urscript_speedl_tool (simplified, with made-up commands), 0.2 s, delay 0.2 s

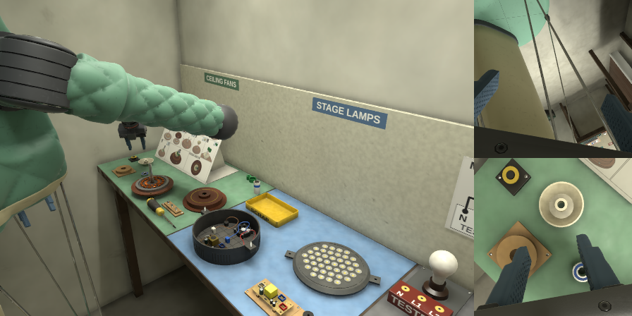R -462 561 1408, -3 94 35, 100 0 9, 50. L -746 687 1054, 48 74 -47, 86 -50 9, 110. Base. Camera 679, -1 41 91, 100 2 0

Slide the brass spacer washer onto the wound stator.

right: speedl(in_tool([0.164, -0.081, 0.120, 0.07, 0.01, -0.10]), a=5)
right: rq_move(139)
left: speedl(in_tool([0.001, -0.001, -0.001, 0.00, 0.00, 0.00]), a=5)
left: rq_move(0)
set_base([0.000, 0.000, 0.00])
